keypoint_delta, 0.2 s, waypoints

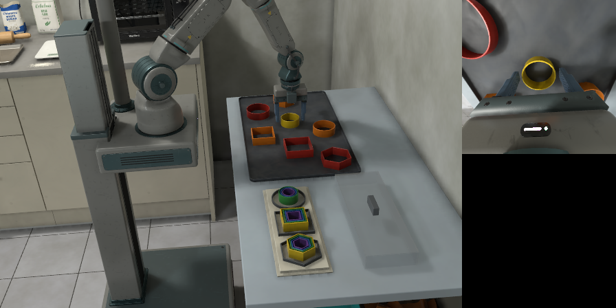R 157 918 1721, -1 100 -1, 100 1 5, 80. Base. Camera 949, -3 52 85, 100 6 0

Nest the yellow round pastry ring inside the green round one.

R499504499501500500501500500 B500500500
